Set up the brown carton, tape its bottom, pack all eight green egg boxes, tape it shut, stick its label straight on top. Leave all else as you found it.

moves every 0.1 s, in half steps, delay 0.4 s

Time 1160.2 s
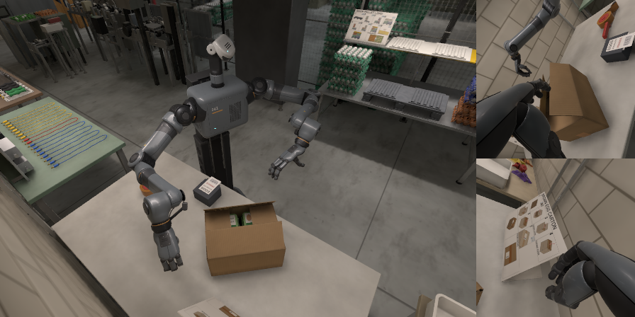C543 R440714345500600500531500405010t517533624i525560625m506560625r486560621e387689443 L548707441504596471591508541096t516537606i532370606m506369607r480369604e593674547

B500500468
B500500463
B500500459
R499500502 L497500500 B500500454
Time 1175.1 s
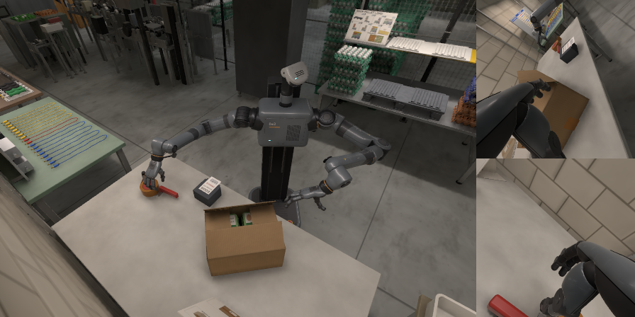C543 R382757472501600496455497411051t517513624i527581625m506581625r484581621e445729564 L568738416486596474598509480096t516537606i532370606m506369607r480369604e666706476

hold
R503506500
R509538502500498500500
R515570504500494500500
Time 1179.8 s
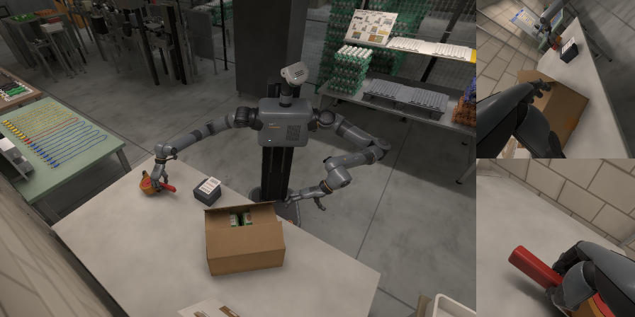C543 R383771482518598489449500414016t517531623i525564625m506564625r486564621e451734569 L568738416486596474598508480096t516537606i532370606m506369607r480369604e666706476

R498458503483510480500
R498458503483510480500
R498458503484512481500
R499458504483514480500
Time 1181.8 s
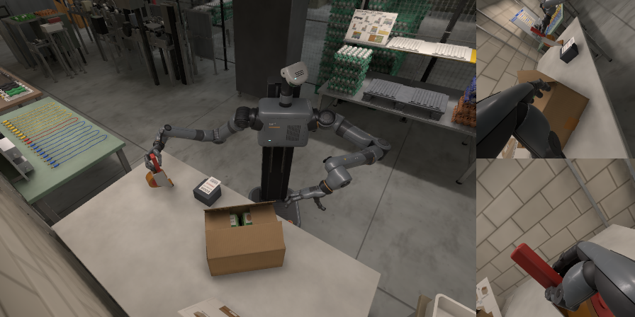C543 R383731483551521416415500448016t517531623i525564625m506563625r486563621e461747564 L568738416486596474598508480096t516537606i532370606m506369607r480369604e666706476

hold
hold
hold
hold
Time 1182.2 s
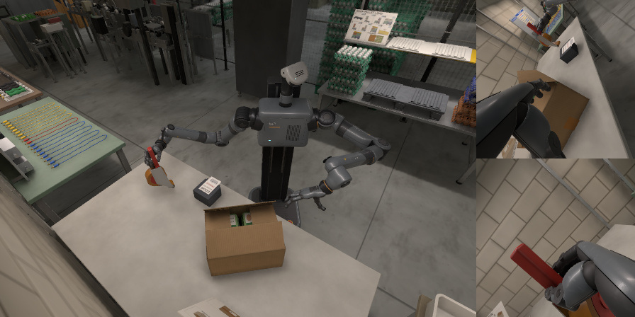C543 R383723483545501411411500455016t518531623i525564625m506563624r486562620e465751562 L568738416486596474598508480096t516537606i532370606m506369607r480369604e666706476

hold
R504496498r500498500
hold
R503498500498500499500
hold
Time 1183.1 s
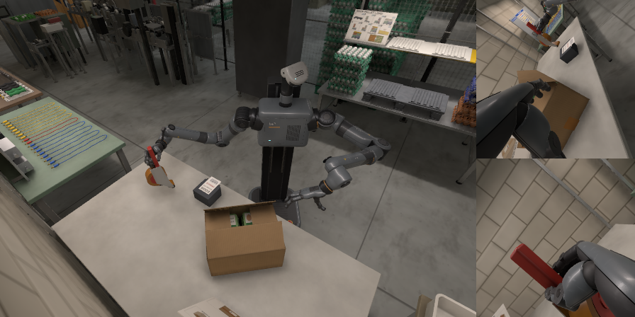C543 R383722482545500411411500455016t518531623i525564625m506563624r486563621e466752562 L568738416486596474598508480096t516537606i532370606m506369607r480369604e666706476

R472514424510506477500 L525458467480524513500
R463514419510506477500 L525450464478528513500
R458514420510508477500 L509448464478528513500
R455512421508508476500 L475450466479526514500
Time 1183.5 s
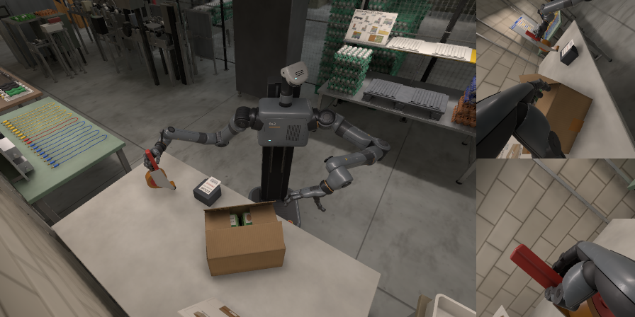C543 R382725474544499410411510456016t518531623i525564625m506563624r486563621e463751560 L567734413479593469595511471096t516537606i532370606m506369607r480369604e665706475

R454512418508508476500 L440454470479526514500
R458512416511506476500m500491497r500496499 L415462476482522511500
R464512415511506476500 L402472483483518510500e436496452
R472512414510508477500 L397480490484518508500
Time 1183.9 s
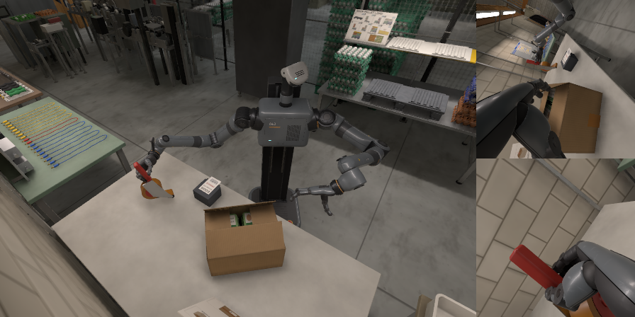C543 R374728459541499409412526461016t517531623i525564625m506563624r486563621e456748554 L569725406465585460587513452096t516537606i532370606m506369607r480369604e664707474

R481512413509508474500 L398484493486516509500
R493510410509508474500 L395490496486516509500
R504512408511508476500 L395496496486516509500
R518514410512508474500 L406504499484518511500
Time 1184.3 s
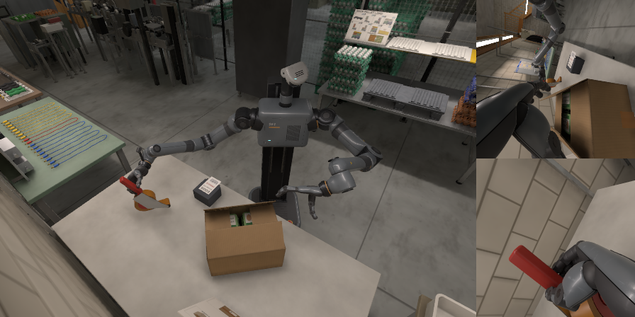C543 R366731440537498407417544466016t517531623i525563625m506564625r486564621e446741542 L550717400452576456576512437096t516537606i532370606m506369607r480369604e652708464

R530512415511508473500 L423518499482520511500e438510486
R543512420509506474500 L456542495487514508500e462518497
R551514423508506476500 L490566490e488528506
R560516428508506476500 L505580486e497534510
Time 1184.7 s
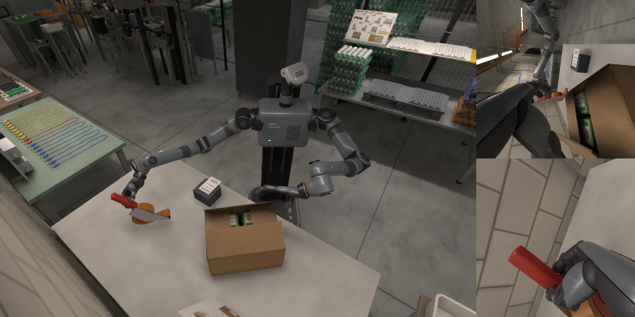C543 R365735420532499405425561474016t516531623i525563624m506564625r486564622e442735528 L526715399441568456567510426096t516537606i532370606m506369607r480369604e635709456

R566516432511506476500 L505580486e497530510
R567516438511506476500t506527490m500489496r500493497 L504582488t501500500
R569520442509506474500 L504582488
R571526443509506472500 L504566491i500503502
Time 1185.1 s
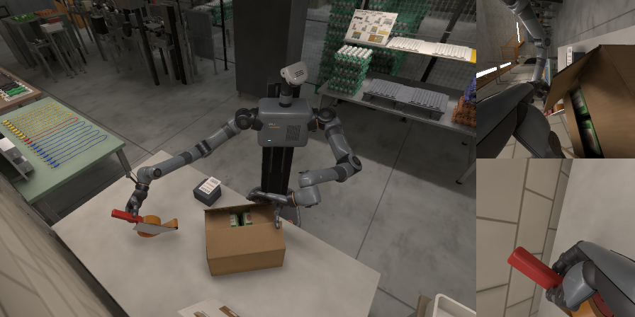C543 R374739403527501404437576483016t516531623i525563624m506564625r486565622e443734517 L518726397435562457560507420096t516537606i532370606m506369607r480369604e626712455

R570530448509506472500 L504552495
R557534458510506470500r500495498 L504548498t503500500i500503503
R544536468511504468500 L503546500t505501500
R532530481508502476500e506498485 L501540498t507501500
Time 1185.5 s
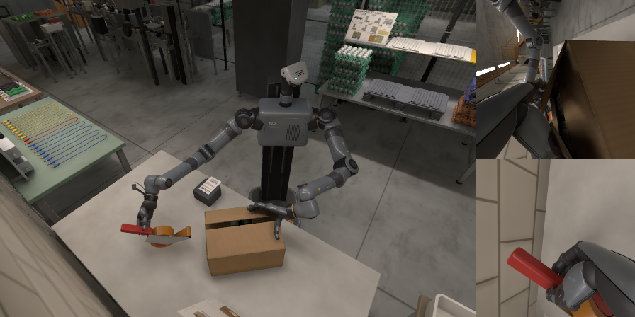C543 R389743390523504403451587491016t516531623i525563624m506564625r486565621e447736509 L518741395434562457560508420096t515537606i532368604m506369607r480369604e624719457

R526526492505502484500e504506501 Lt508501500
R521522499504500485500e505510506 L501536498t509501500
R520520497502498487500t508528490i499486495 Lt510501500
R518516496503498490500 Lt511501500
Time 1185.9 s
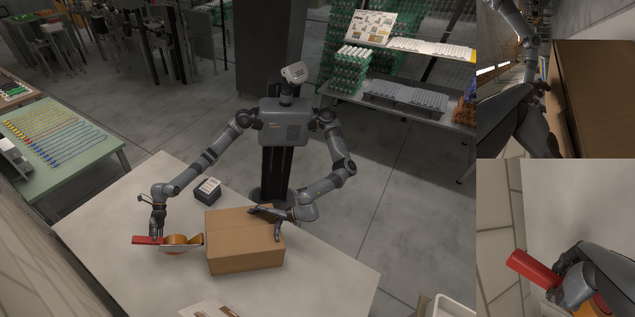C543 R401750382521506402470595500016t515531623i525562624m506564625r486566621e452737502 L519745394434561456561508421096t512536606i532370606m506369607r480369604e623722458

Rt511529489i499489496r500492498 Lt512501500i500502501
Lt512501500
R510504493 L501534498t513501500
R510502493t513530488 Lt513501500
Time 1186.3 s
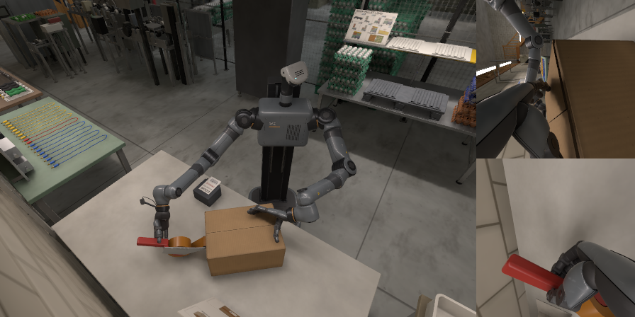C543 R404754383520506402477597501016t513530624i525560624m506565625r485569622e453739502 L519745394434561457560509421096t513537606i532370606m506369607r480369604e623722458

R506490492 L504536498t513501500
R500478493 Lt513501500
R495472494 L504536498t513501500
R493472492 Lt514501500i500502502
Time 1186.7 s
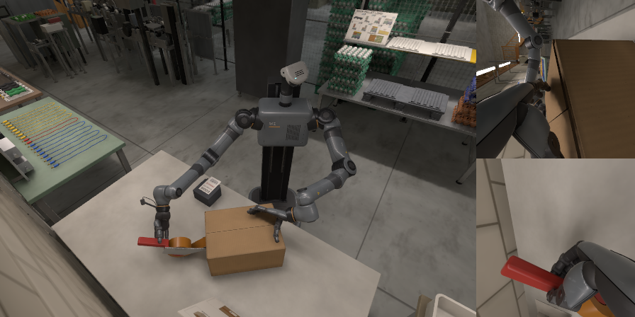C543 R405755383520507402477597502016t513529624i525560624m506565625r485570622e453739503 L518745394434561457560508420096t514537606i532370606m506369607r480369604e623722458

R497482488t513529489m500488495 L504536498
R499494482 L503536500t514501500
R503500477 Lt514501500i500502502
R504498478500500497500 Lt515501500
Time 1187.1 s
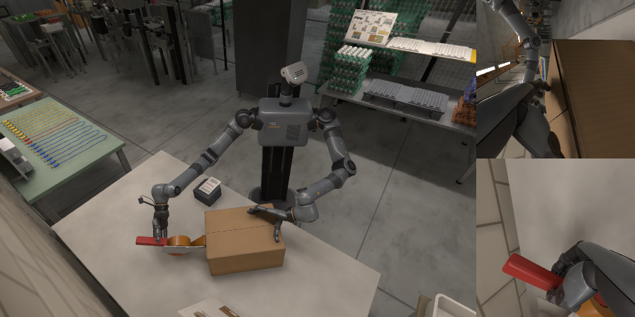C543 R404750382521507402477597502016t514530624i525561624m506565625r485569622e452737501 L518745394434561456560508420096t515537606i532370606m506369607r480369604e623722458

R511500486
R518502493
R522500497502500494500
R524496495
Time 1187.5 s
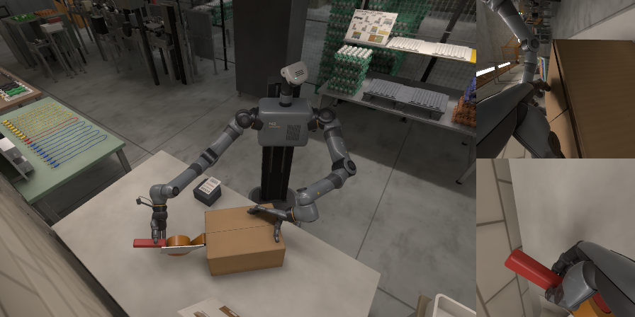C543 R404749379521507402478598502016t517530624i525562624m506564625r486567621e452735498 L518745394434561457560508420096t516537606i532370606m506369607r480369604e623721458

R522484491500498493500 Lt514501500
R521472489t502529488i499486495m500490496r500495499 L504538498
R520464490
R519462492502498491500
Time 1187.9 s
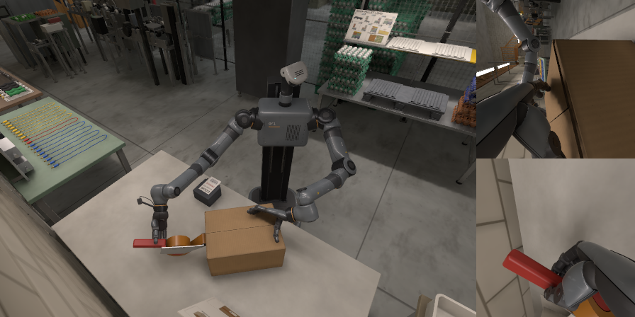C543 R404748379520506402478598502016t518530624i525562624m506565625r486567621e452735498 L518745394434561457559507420096t517537606i532370606m506369607r480369604e623721457

R517464490
R514462491t510529489i499489496r500493498
R512462491
R510460493t513530488r500493498
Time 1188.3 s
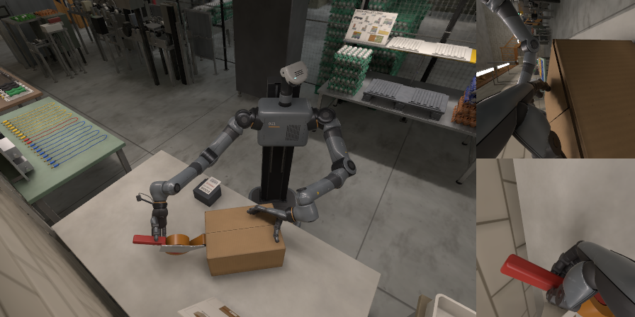C543 R405742379520506402478598502016t513530623i525561624m506566625r485571622e452734498 L518745394434562457559507420096t517537606i532370606m506369607r480369604e623721457

R509460494
R508464496501500488500e494484498 L504538498
R509478494t514530488m500488496r500494498e496488499
R506494495502500491500
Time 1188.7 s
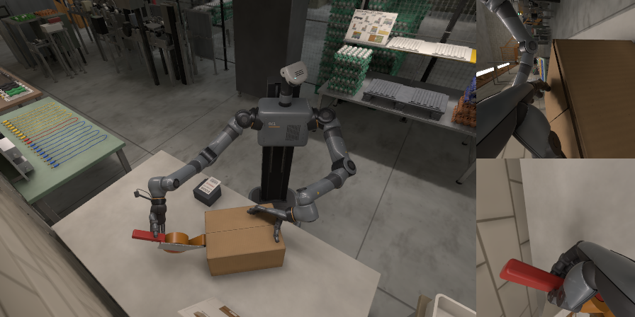C543 R406734378521507403478598502016t511530623i525559623m506566625r485572622e451732497 L518745394434561457559507420096t517537606i532370606m506369607r480369604e623721457

R482514507500502500500t511528489i499486495r500494498
R461530521499500504500 L506538499
R460530540500500507500 L504538498
R468520549500500507500
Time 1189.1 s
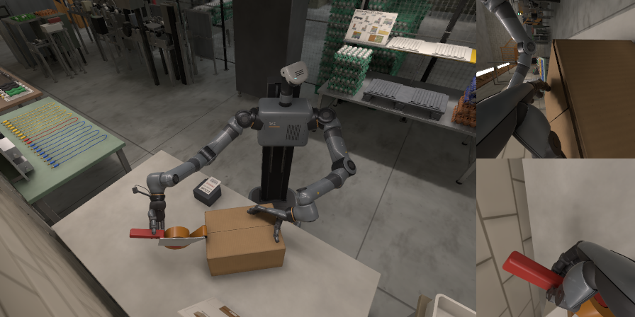C543 R407728378522506403481598502016t517531623i525563624m506566625r485569621e449729496 L518745394434561456560507420096t517537606i532370606m506369607r480369604e623721457

R476516552500500507500
R478516546500500507500
R486512525
R498506503 L506538499
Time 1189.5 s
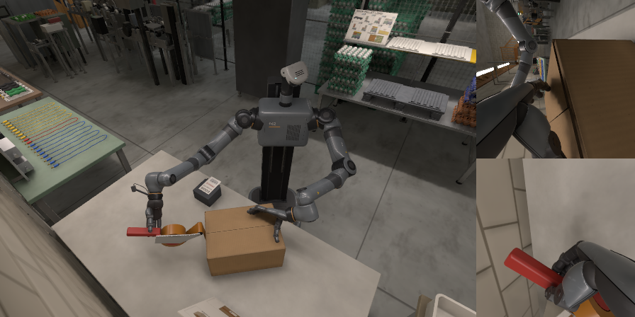C543 R400733385521506402475597501016t518532623i525563625m506566625r485569621e448731500 L518745394434561456560507420096t517537606i532370606m506369607r480369604e623721458

hold
L504538498
hold
R499500494501500498500
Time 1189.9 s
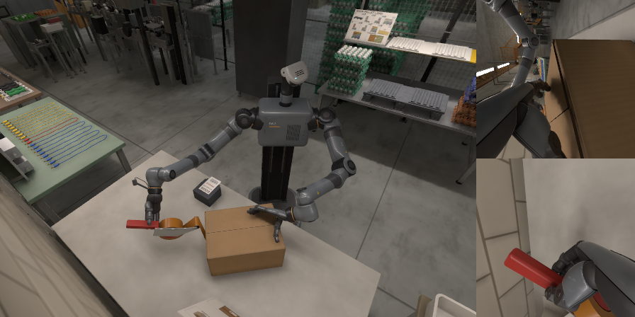C543 R396735394520507402471596500016t518532623i525563625m506566625r485569621e447735509 L518745394434561456559507420096t517537606i532370606m506369607r480369604e622721457

R504512478i499484494r500497499
R511530448
R517542428
R520544420
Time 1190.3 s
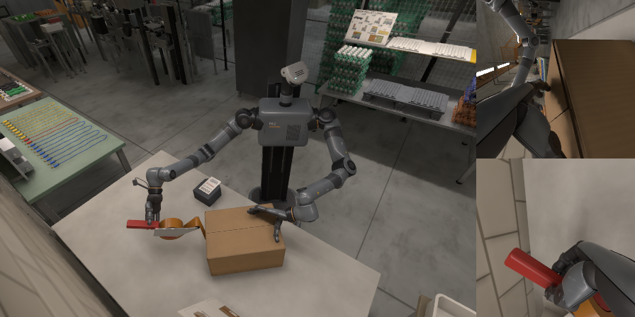C543 R397735394520507402471596500016t518532623i525563625m506566625r485569621e447736509 L518745394434561456560507420096t517537606i532370606m506369607r480369604e623721457

R522540439501502496500
R522532471502502491500
R522526494502500487500
R523522500502500487500
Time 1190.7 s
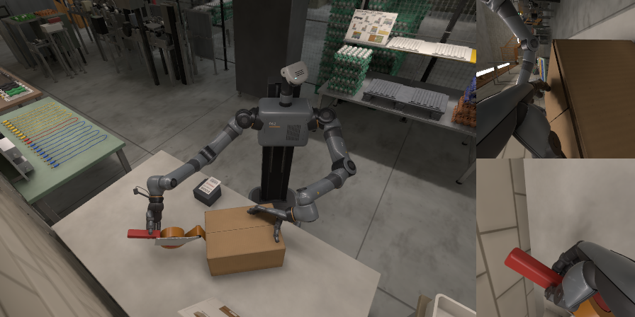C543 R400741383521507402470596500016t518531623i525563624m506566625r485569620e449734502 L518745394434561456559507420096t517537606i532370606m506369607r480369604e623721457

R520518497503500490500
hold
hold
R514502491501498496500 L504538498t513500500
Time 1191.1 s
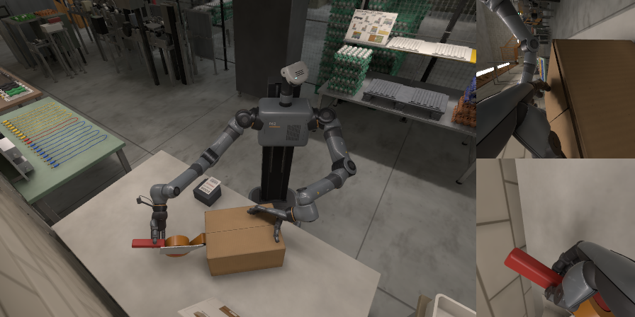C543 R404747378520506402477597501016t518531623i525563624m506566625r485569620e453735497 L518745394434561456560507420096t517537606i532370606m506369607r480369604e623721457

hold
R507500490t508527490m500487495r500497500
R497494490 L506538499
R491492496
R492494507e489494512
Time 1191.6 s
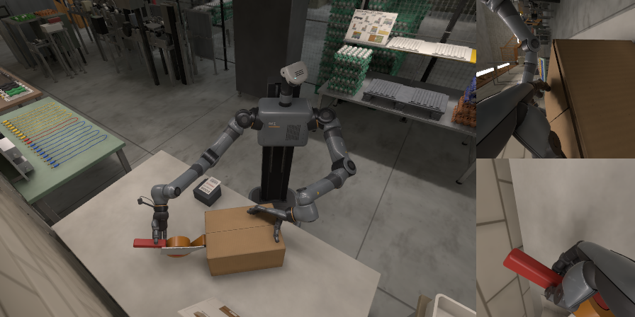C543 R405748379520506402478597502016t518531623i525563624m506566625r485569621e453736498 L518745394434561457559507420096t517537606i532370606m506369607r480369604e623721457

R499500512t508527489i499483494r500496499 L506538499
R508502509 L504538498
R517500500501500496500
R521500496
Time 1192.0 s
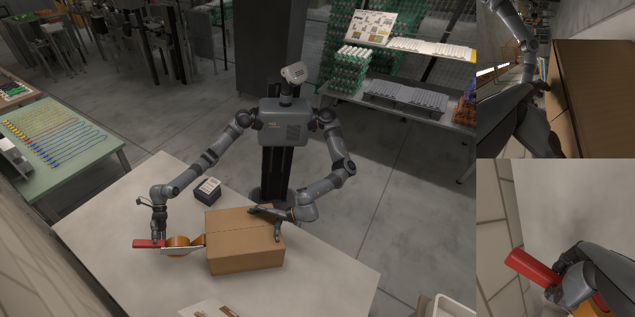C543 R404747378521506402479598502016t518531624i525563624m506566625r485569621e453734496 L518745394434561456560507420096t517537606i532370606m506369607r480369604e623721458

R522492494502498494500
R520478493
R519468492500498493500t502528489i499485495m500488496 L503538500
R520464490 L506538499
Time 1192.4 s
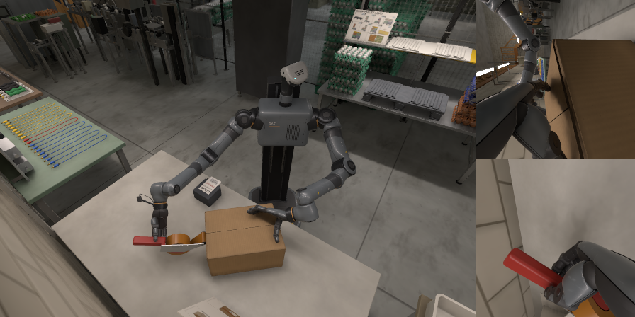C543 R404747381520506402479598502016t519531624i525563624m506566625r485569621e452736500 L518745394434561457559507420096t517537606i532370606m506369607r480369604e623721457

R519462492502498491500
R516464492
R514464491t510529489i499489496r500495499
R514462491 Lt512500500
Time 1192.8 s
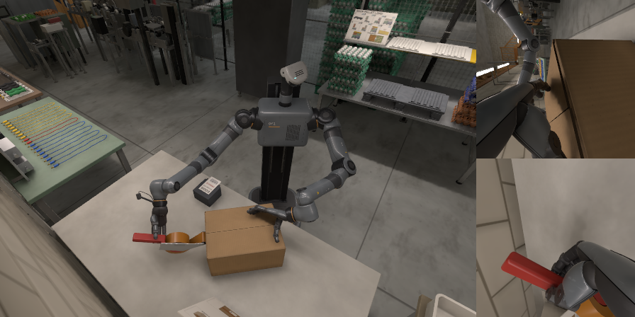C543 R405741381520506402479598501016t515531623i525562624m506566626r485571621e451735500 L518745394434562457559507420096t517537606i532370606m506369607r480369604e623721457

R512460491t512530488 Li500503502
R510462493
R508472496501500488500 L504538498
R508486496t514530488
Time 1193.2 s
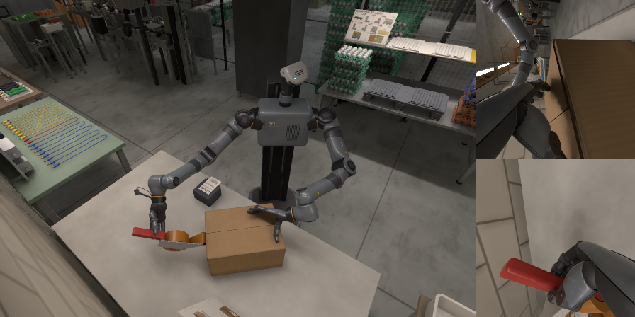C543 R406734381521506402479598502016t512530623i525560624m506566626r485573622e450733499 L518745394434561457559507420096t517537606i532370606m506369607r480369604e623721457

R496502499501502496500t510528489i499486495m500487495r500494498
R483518502 Lt513500500
R474526508500500503500 L504538498
R472526511501500506500
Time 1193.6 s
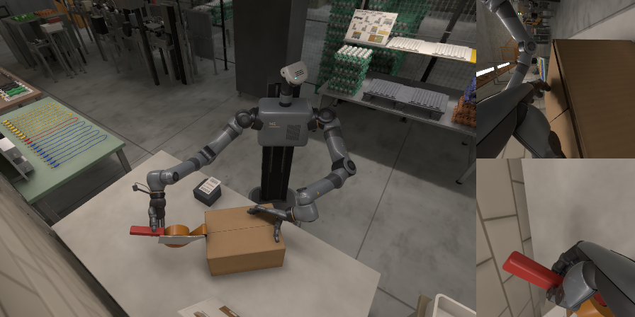C543 R407726380522506403481598502016t516532623i525563625m506567626r485571621e449730497 L518745394434561456560507420096t517537606i532370606m506369607r480369604e623721458

R474526521501500506500i499484494r500497499
R475522536500500507500
R477518547500500507500
R477516550500500507500
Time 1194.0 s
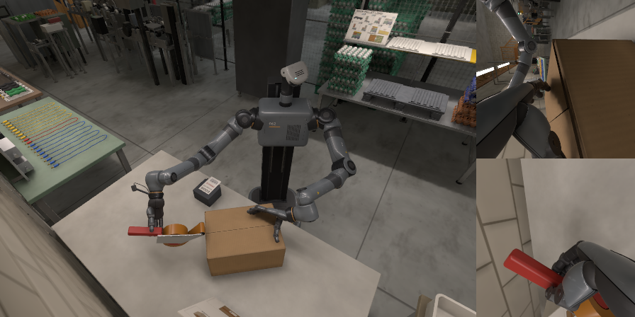C543 R403730382521506402479598502016t517532623i525563625m506566626r485570621e449731498 L518745394434561456560507420096t517537606i532370606m506369607r480369604e623721458

R483514535499500504500e493512542 L506538499
R492508514e494504521
L504538498i500503503
R502502494501500498500
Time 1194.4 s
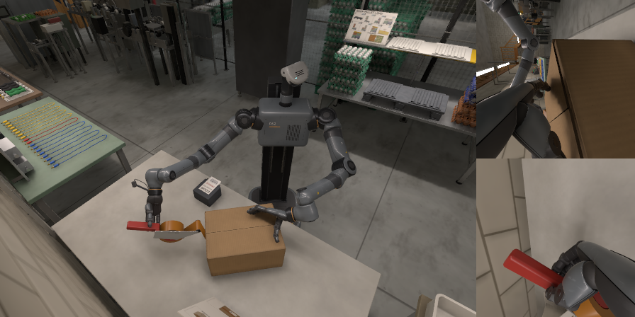C543 R398734392520507402473596501016t517532623i525563625m506566626r485570621e447734505 L518745394434561456560507420096t517537606i532370606m506369607r480369604e622721457

Rt509527489
R499504494
R507488488501500506500
R524462475498500519500
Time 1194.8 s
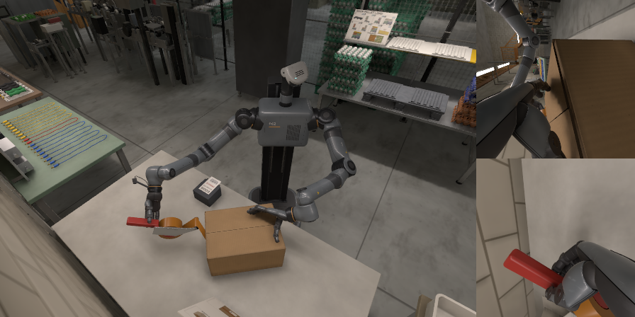C543 R396735396520506402471596500016t517532623i525563625m506566626r485570621e446736511 L518745394434561456560507420096t517537606i532370606m506369607r480369604e623722457

R535442467497500528500
R538438463497500530500 Li500503502
R537438465497500530500 Lt514500500
R537438465497500530500
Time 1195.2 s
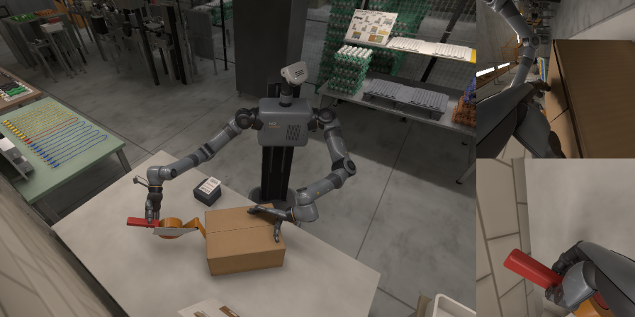C543 R397733395520507402466594500016t517532623i525563625m506566626r485570621e446736511 L518745394434561457559507420096t517537606i532370607m506369607r480369604e623721457

R540442470496500532500
R547452481497500533500
R552458487496500535500e498500509
R553460490496500535500 Li500503502
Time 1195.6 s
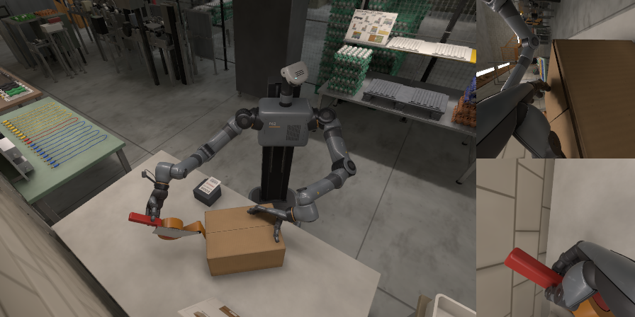C543 R405719388518509402445583497016t518532623i525563625m506566625r485569620e446735508 L518745394434561456560507420096t517537606i532370606m506369607r480369604e623721457

R553460490496500532500
R554460488495498534500
R554460488496498535500i498483494r500500501
R554460488496500535500r500498500
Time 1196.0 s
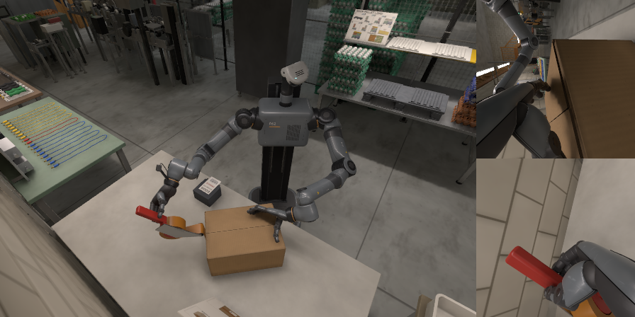C543 R416708385515510402425566495016t519532623i525564625m506565625r485568620e446734507 L518745394434561456560507420096t517537606i532370606m506369607r480369604e623721457

R554466491497500533500e497494498
R554480495497498530500e496498505 Lt514499501
R551492499497498530500e498504509
R550496500497500530500t503527489m500491496r500498500e500506507
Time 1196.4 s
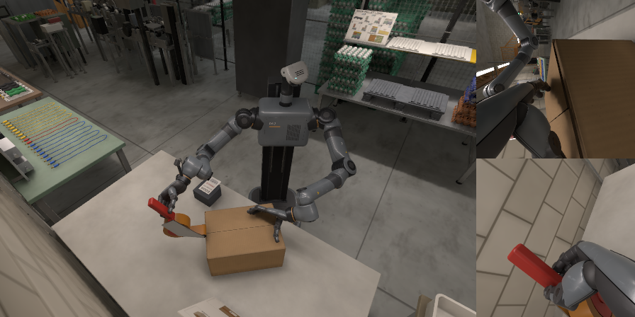C543 R427699384513510401410543493016t520532623i525564625m506565625r486568620e447734507 L518745394434561456560507420096t517537606i532370606m506369607r480369604e623721458

R550492500495500529500e499504504
R550492500497500530500
R551492499497500530500
R551492499497500530500
